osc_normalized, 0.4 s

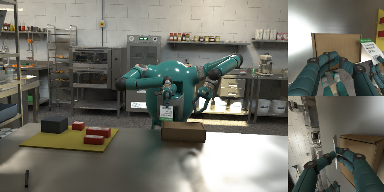R 548 -25 172, 84 3 -54, -54 -1 -84, 0, tips 0 -8 145, 12 5 146, -12 6 146. L 581 145 162, 18 -40 -90, -8 -92 39, 0, tips 0 4 145, 12 -4 146, -12 -5 146. Base. Camera 2175 -30 530, -98 -8 -18, -9 100 3

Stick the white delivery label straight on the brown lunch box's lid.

[0.006, 0.498, -0.096, -0.008, 0.008, 0.012, 1.00, 0.000, 0.000, 0.000, 0.000, 0.000, 0.000, 0.000, 0.000, 0.000, 0.000, 0.000, 0.000, 0.000, 0.000, 0.000, 1.00, 0.000, 0.000, 0.000, 0.000, 0.000, 0.000, 0.000, 0.000, 0.000, 0.000, 0.000, 0.000]
